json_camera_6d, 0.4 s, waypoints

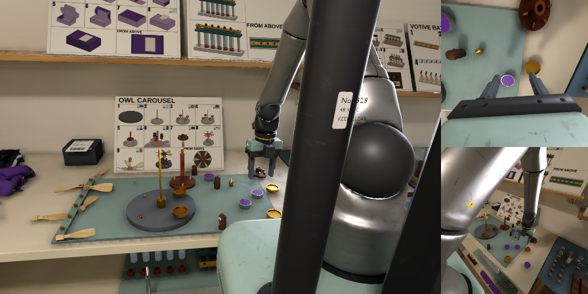R 136 90 936, -5 93 36, 95 -7 31, 64. Camera 1295, 4 -93 -36
{"arm": {"position": [0.136, 0.090, 0.936], "rotation": [-0.315, -0.359, 0.879, 0.948, -0.074, 0.309], "gripper": 0.064}}

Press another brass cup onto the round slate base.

{"arm": {"position": [0.184, 0.104, 0.956], "rotation": [-0.328, -0.355, 0.875, 0.944, -0.082, 0.321], "gripper": 0.064}}
